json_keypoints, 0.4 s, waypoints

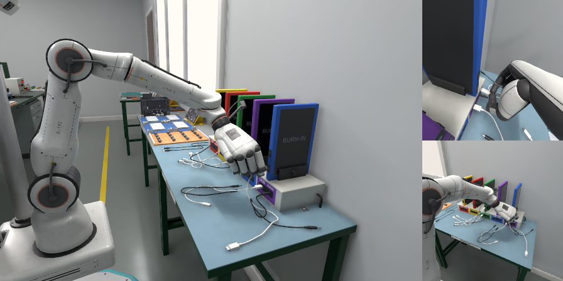R 634 -196 104, 38 -12 -92, -15 -99 6, 0, tips 25 55 154, 27 74 156, 10 64 89, -14 61 79, -31 59 72. Base. Camera 150 -748 452, 47 83 -30, 88 -48 2
{"arm": {"points": [587.8, -182.1, 213.8, 635.1, -186.1, 103.2, 632.1, -205.8, 104.4], "thumb": [24.7, 54.8, 154.3], "index": [26.8, 74.1, 156.3], "middle": [9.6, 63.8, 88.8], "ring": [-14.4, 61.3, 79.4], "little": [-31.5, 59.4, 72.2]}, "base": [0.0, 0.0, 0.000]}

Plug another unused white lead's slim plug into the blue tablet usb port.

{"arm": {"points": [592.2, -185.9, 211.2, 639.5, -189.8, 100.5, 636.5, -209.5, 101.7], "thumb": [25.6, 60.4, 151.3], "index": [27.6, 69.6, 153.7], "middle": [9.6, 63.8, 88.7], "ring": [-15.1, 61.2, 79.8], "little": [-30.9, 59.4, 72.2]}}
